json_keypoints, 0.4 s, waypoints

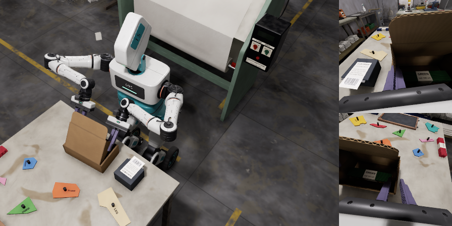R 460 -140 115, 59 5 -80, 7 -100 -1, 30. L 480 91 112, 83 7 -56, 12 -99 6, 2. Base. Camera 1090 759 1513, -56 -29 -78, -51 86 5
{"right": {"points": [389.1, -145.7, 211.8, 458.4, -115.0, 115.5, 462.0, -165.2, 115.2]}, "left": {"points": [380.1, 83.3, 178.8, 480.9, 80.3, 112.8, 478.2, 102.4, 111.5]}, "base": [0.0, 0.0, 0.000]}

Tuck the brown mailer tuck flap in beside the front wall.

{"right": {"points": [394.3, -210.1, 246.0, 441.9, -162.2, 139.8, 463.0, -234.4, 143.5]}, "left": {"points": [380.0, 83.2, 178.3, 480.3, 81.0, 111.6, 477.9, 101.0, 110.5]}}
